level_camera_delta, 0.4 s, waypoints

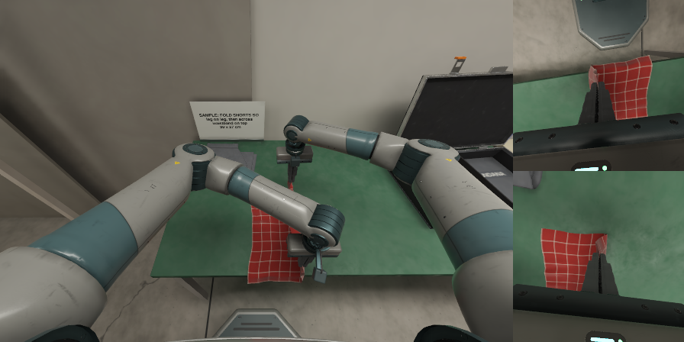R 148 650 524, 6 100 0, 100 -6 -1, 2. L 144 650 188, 0 100 0, -100 0 0, 2. Base. Head 0 49. Camera 808, 0 75 66, 100 0 0

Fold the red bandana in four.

R458542499500500488498 L456542499500500500498 B500500500
